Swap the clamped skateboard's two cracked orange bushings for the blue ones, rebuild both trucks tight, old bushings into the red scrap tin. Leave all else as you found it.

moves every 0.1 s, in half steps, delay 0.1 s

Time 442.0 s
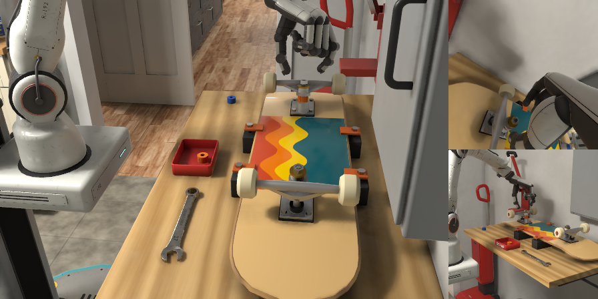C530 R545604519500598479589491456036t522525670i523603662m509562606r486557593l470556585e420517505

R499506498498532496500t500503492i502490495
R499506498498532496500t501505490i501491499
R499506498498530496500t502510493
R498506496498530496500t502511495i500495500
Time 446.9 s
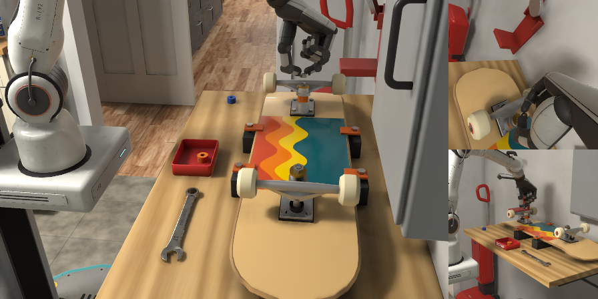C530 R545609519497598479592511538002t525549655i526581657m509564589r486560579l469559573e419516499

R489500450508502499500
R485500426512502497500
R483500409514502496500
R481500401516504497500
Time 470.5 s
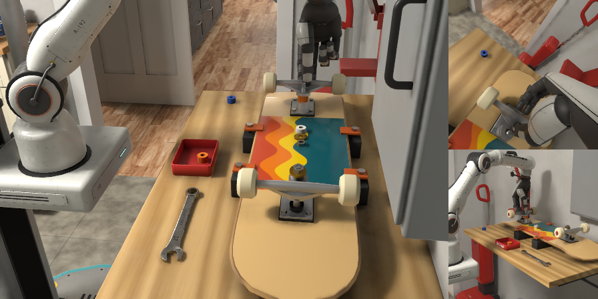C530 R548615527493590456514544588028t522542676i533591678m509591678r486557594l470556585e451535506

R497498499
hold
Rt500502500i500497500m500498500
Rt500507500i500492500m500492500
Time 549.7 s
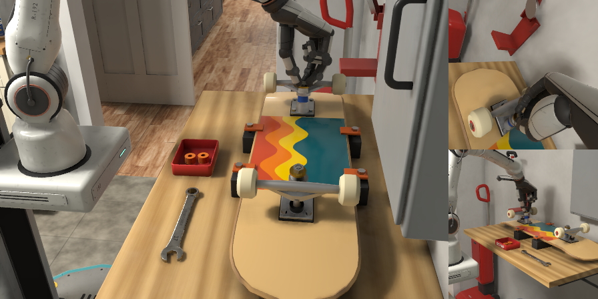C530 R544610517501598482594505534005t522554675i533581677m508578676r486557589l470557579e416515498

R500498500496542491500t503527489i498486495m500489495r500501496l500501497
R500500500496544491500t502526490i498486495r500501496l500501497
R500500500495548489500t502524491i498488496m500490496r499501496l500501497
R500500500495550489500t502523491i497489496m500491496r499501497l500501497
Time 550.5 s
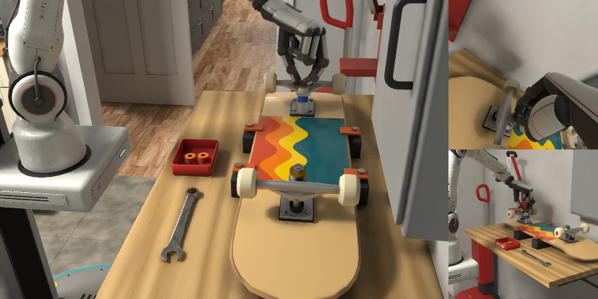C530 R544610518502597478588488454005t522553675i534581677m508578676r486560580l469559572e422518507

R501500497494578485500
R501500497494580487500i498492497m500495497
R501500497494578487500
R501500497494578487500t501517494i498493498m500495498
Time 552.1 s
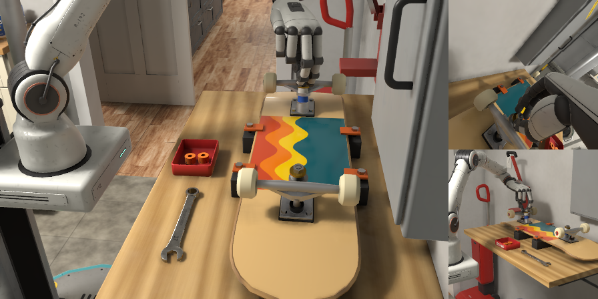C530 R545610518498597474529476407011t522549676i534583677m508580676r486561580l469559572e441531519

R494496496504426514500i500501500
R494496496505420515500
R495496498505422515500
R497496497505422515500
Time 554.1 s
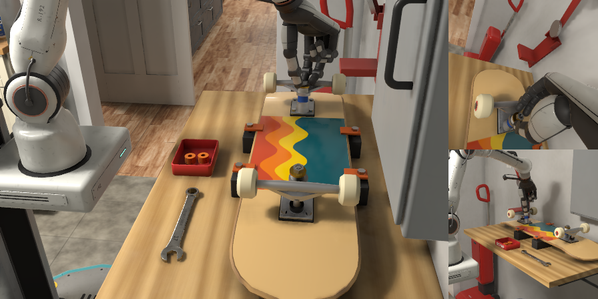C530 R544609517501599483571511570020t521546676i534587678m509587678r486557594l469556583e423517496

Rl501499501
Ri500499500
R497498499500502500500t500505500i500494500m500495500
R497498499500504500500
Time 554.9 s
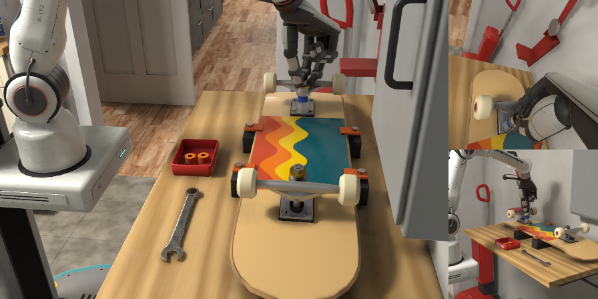C530 R544609518501599483574511566012t521549677i534581678m509583678r486557594l470555584e423517496

R495500498499530494500t502521493m499490495r500500496l501501496
R495498498499538492500t504529489i497487495m499486493r500500496l501501496
R496500500496542491500t504527490r500500496l501501496
R497500499496544491500t504525491r500500496
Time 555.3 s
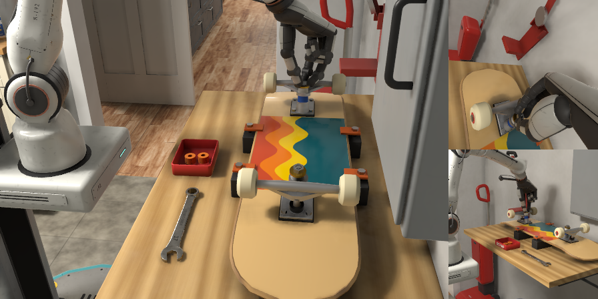C530 R544610518502598482590506543007t520553675i534579677m508583678r486557588l470557578e417515497

R497500499496542491500t504523492i497488496r499501496l500501497
R497500499497540493500t504522492i497489496m500486494r499501496l500501497
R497500499497542493500t504521493m500487494r500501496l500501497
R497502497499544492500t504519493i498490496r500501497l500501497
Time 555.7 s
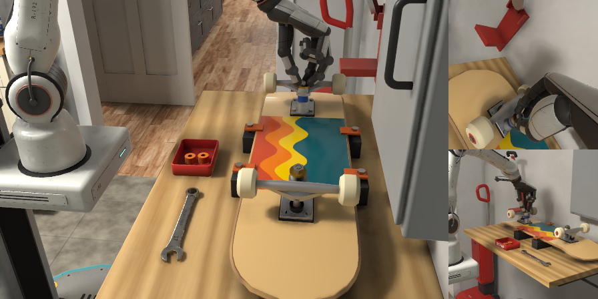C530 R544609518502598480599500513007t520552676i534579678m509583678r486558582l470558574e414515499

R497502497498548490500t503518494i498491496m499488494r500502498
R497502497496552491500t503517495i498491497r499502498l500501499
R499502498495560489500r499502499
R499500498496570486500t503517494r499502499
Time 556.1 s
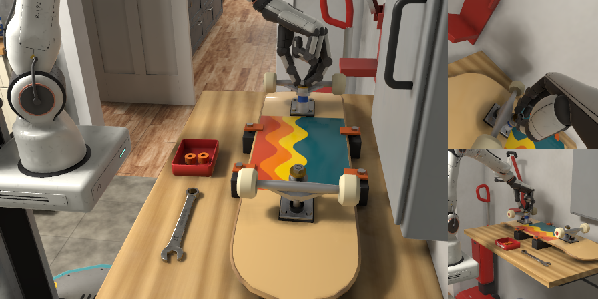C530 R544610518503598479598493480007t521552676i534579678m509583678r486559580l469559572e415515501

R499500498496576486500t503517494m500489495
R499502498494578487500t503516495i498492497m500490496
R499502498494578487500
R497502499496578486500i498493497
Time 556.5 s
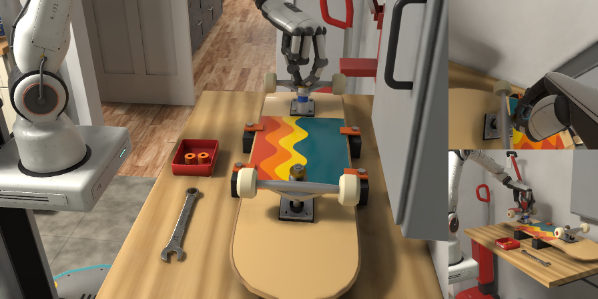C530 R544609518501597476566481428008t521551676i534578678m509582678r485561580l469559572e429521512

R497502499496580486500t502516495m499491496
R499502498497578488500i498494498
R497502499498564490500t502515495m499492496
R497502499498534496500
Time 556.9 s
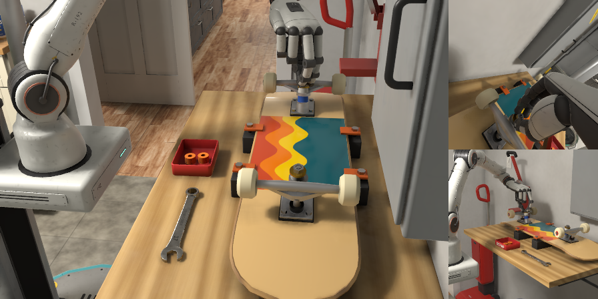C530 R545610518499596474517474405008t521551676i534579678m509582678r485561580l469559572e444533521

hold
hold
hold
R497500497501496502500t502513496i499494498m500493497
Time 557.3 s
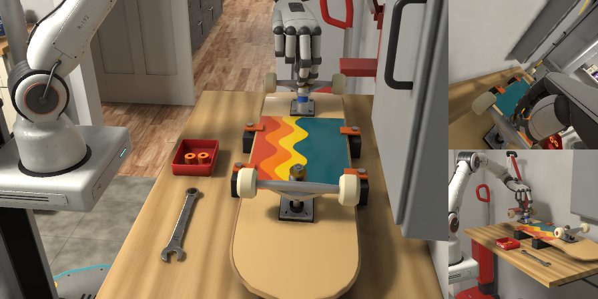C530 R545610518497596473512474404008t521551676i534579678m508582678r485561580l469559572e446535521

R497498497501492502500t501505499i499498499m500497499
R497498497502486504500t500499500i500501500m500501500
R497498497502478506500t500499500i500501500m500502500
R494498496504456509500t500499500i500502500m500503500
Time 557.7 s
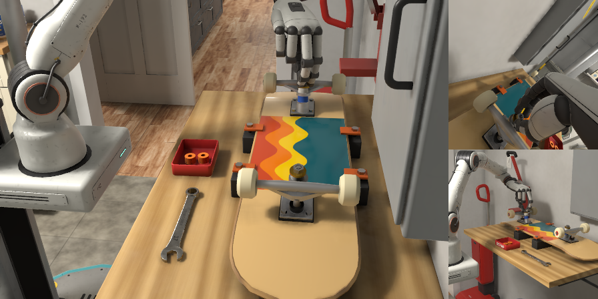C530 R545610518498596473520474406010t521549676i534580678m508582678r485561580l469559572e445534521

R494498496504434514500t500498500i500503500m500503500
R492498497505422515500t499497499i500504500m500503500
R494498496505422515500t499498499
R495496498506422515500
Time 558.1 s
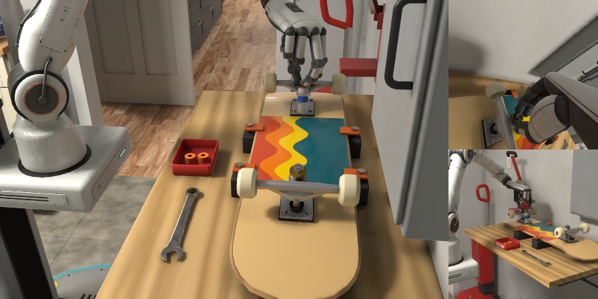C530 R544610518500597474570482431018t521546676i534584678m509586678r485561580l469559572e429521512

R495496498506422515500t500501500i500503500r501499502l500498504
R495496498506424515500t500501501r501497509
R497496497506428513500r501499507l500497508
R497496497507438510500r500499504l500499505
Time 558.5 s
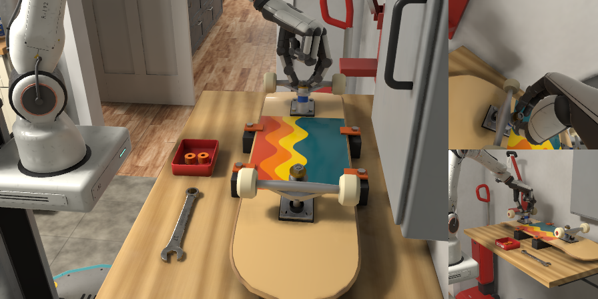C530 R544610518501597477597494478019t521546677i534587678m509587678r486558587l469557578e417516503

R497496497507448510500t501500500r499500503l501500504
R498494496506452508500l501500502
R500494496505454507500r500500503l501500502
R498496496505458507500r500500503l501500502
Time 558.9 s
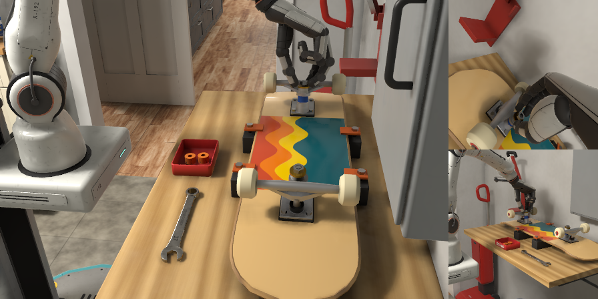C530 R544610518502598479599501515019t521546677i534587678m509587678r486558590l469556582e414515499

R499496498504458509500r500500503l501500502
R499496498504458509500r500499502
R501496497506456508500r500499502l500499501
R501496497506454508500
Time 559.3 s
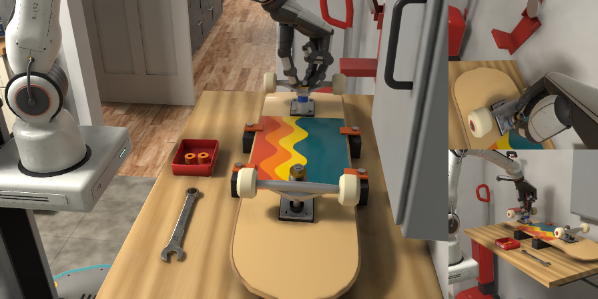C530 R544610517501598481589508545019t522546677i534587678m509587678r486557593l470556584e417515497

R502496499504452509500
R500494500506456508500
R500496500504476505500
hold
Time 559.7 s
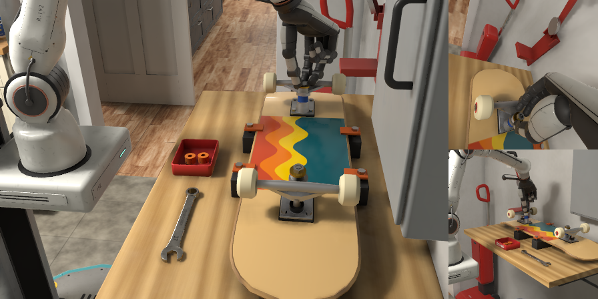C530 R544609517501598483572511568019t522546677i534587678m509587678r486557594l469555585e423517496

hold
hold
R497496499502502499500t500504500i500497500m500496500
R497498497502504499500t500505500i500496500m500495500
R497498497499506498500i500495500m500495500
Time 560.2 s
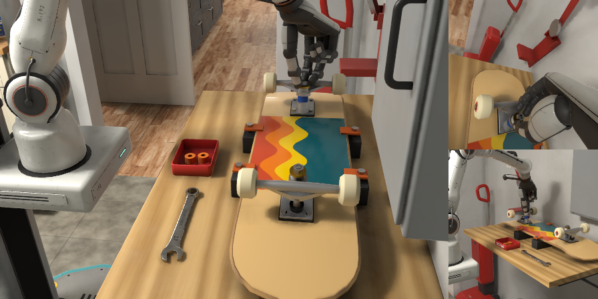C530 R544609518501599484573511568015t522548677i534585678m509585678r486557594l469555585e423517496

R497498499499510498500t499500500i500498500m501500500
R498498501498516496500t501511496i499496498m500494497r500500498l501501498
R497500499499524494500t502523491i498491496m499489494r500500496l501501496
R497500497499534492500t503529489i498489495m499486493r500500496
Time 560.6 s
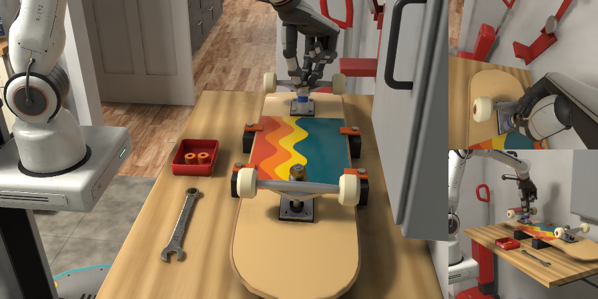C530 R544610518501599483578510562011t521550676i534581677m509583678r486557593l470555584e421517496

R496500500499540492500t504530489i498489496m499485493r500500496l501501496
R497500499497540493500t504530488i497488496m499483492r500500496l501501497
R497500499496542491500r500501496l501501497
R497500499496542491500t504529489r500501496l500501497
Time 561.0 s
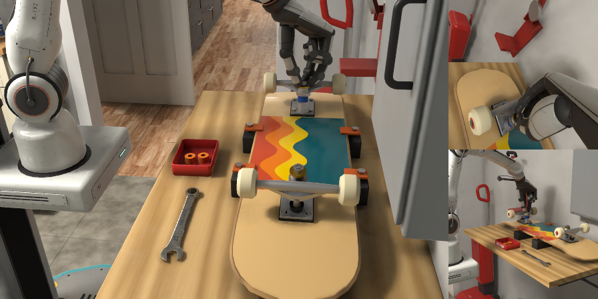C530 R544610518502598482594505534007t521553676i533580677m508583678r486557587l470557578e415515498

R497500499497542493500t504527489m500484492r500501496l500501497
R499500498497544493500t503525491i498489496m500485493r499501496l500501497
R499502498499546492500t503524491i498490496r499501496l500501497
R499502498498550490500t503523491m500486493
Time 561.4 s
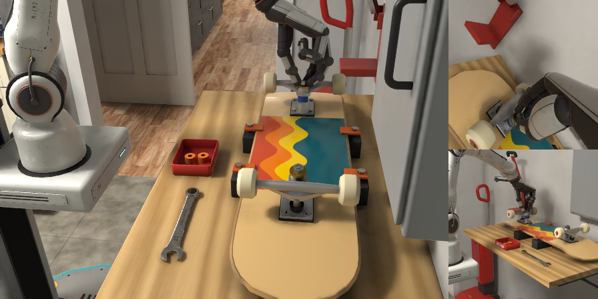C530 R544610518503598480600498503007t521553676i533581677m508583678r486558582l470559574e414515500

R499500498496556491500t503522492i498491497m500487494r500502498l500501498
R499500498495564489500
R499500498496572486500r500502499
R499500498495576485500t502521492
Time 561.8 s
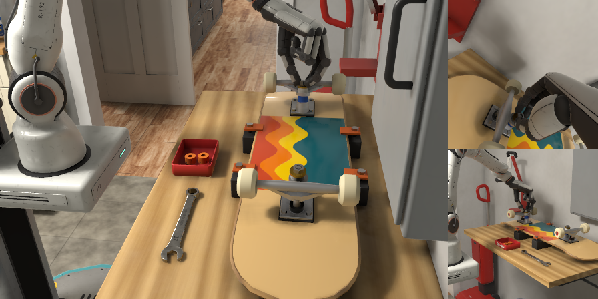C530 R544610518502598478594490467007t522553676i534581677m508583678r486560580l469560572e418516504

R501500497496578486500
R501500497496578486500
R501500497496578486500
R499500498496578486500i498493497m501489495
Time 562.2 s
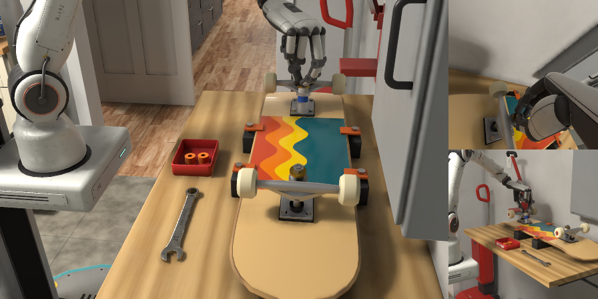C530 R544610518501597475553478418008t522552676i533580677m508582678r486561579l469560572e435526516

R499500498497574488500
R499502498499548494500
R497502497500518500500
R496500495501504502500
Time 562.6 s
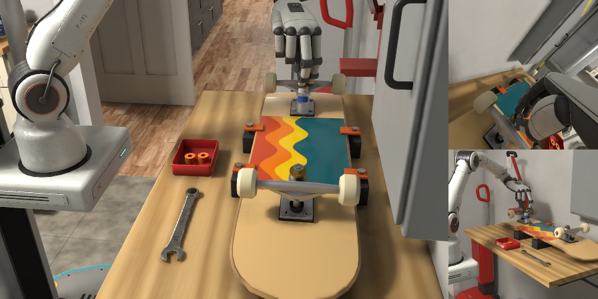C530 R545610518498596473513474404008t521552676i533580677m509583678r486561579l469560572e446535521

R497500497t502523492m498487493
hold
hold
Rt503524491i499492497m500486493
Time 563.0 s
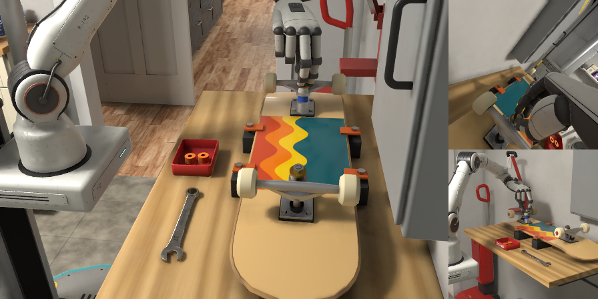C530 R545610518498596473512474404008t521552676i533580677m508583678r486561579l469560572e446535521

hold
R496500495503498501500t501514496i499495499m500492497
R496498495501494502500t500501500i499500500m499499500
R496498495502490504500t500499500i499501500m499501500
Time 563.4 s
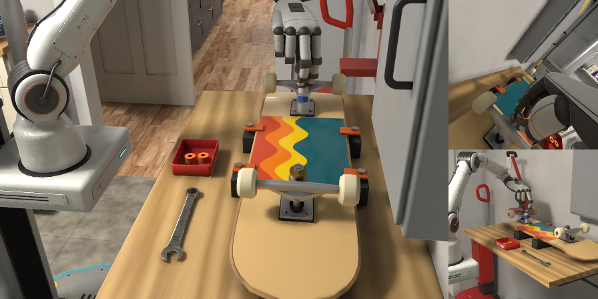C530 R545610518498596473513474404008t521552676i533580677m508582678r486561579l469560572e445535521

R497498497502486504500t500499500i500502500m500503500
R494498496503472507500t500499500i500502500m500504500
R494498496503448512500t500499499i500503500m500503500
R494498496505430515500i500501500
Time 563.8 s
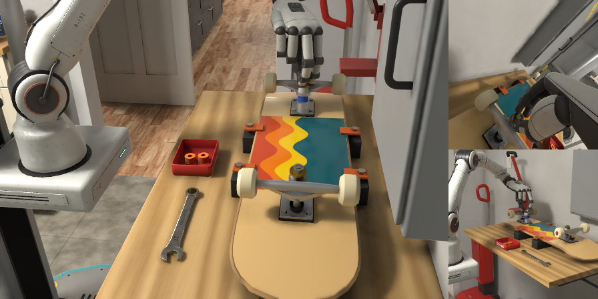C530 R545610518498596473526475407013t522549677i533582677m508585678r486561579l469560572e442531520

R492498497505422517500
R494498496505420517500t499501499
R495498498506420515500
R495498498506424515500t499502500
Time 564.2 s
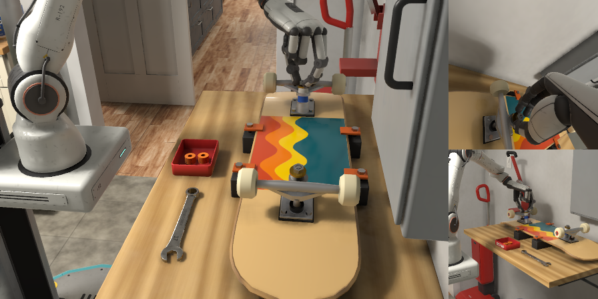C530 R544610518500597475578484440016t522547676i533583677m508587678r486561579l469560572e424519508

R494496496506428513500
R497496497506432513500t500501500
R497496497507442510500r501500500l499500500
R497496497506448508500
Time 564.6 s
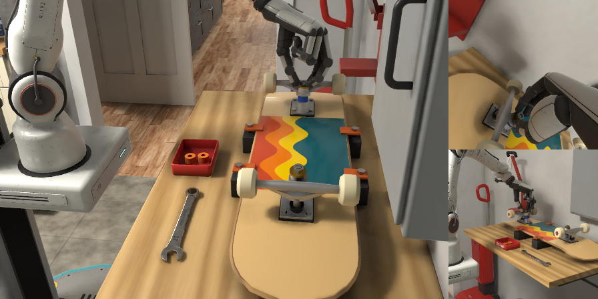C530 R544610518501597477598494482015t521549676i533584677m508587678r486561579l469560572e417516502

R498496496506454508500
R498496496506456508500r499500500l501500500
R498496496506458508500
R500494496504456509500
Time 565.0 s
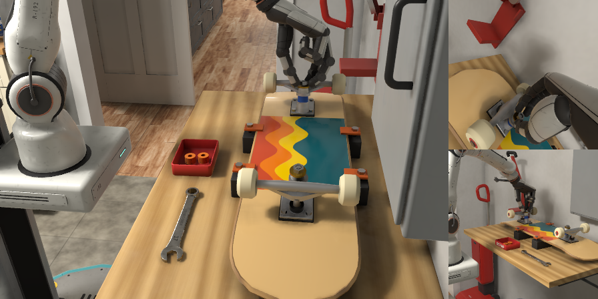C530 R544610518502598479598502517015t521549675i533584677m508587678r487561579l468560572e414515499

R500496496504456509500t500499500
R499496498506456508500i500499499
R499496498506454508500
R501496497506452508500
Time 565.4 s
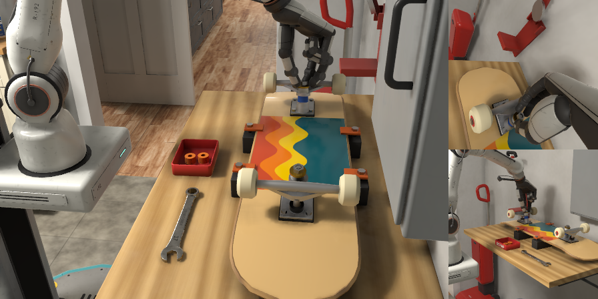C530 R544610518501598481585509551016t521548675i533584677m508587678r486561580l468560572e419516497

R501494497505464507500
R500494500503482503500
Ri500501501r500499501l501499501
R497498499t500499501r500499502l501498503
